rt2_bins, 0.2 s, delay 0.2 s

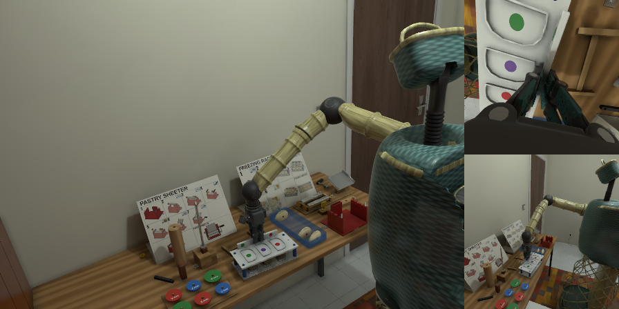R 628 258 97, -2 -1 -100, 100 -9 -2, 9. Base. Camera -507 886 1046, 83 -40 -39, -48 -87 -11

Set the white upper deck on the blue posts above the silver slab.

0 128 128 128 128 128 128 197 128 128 128
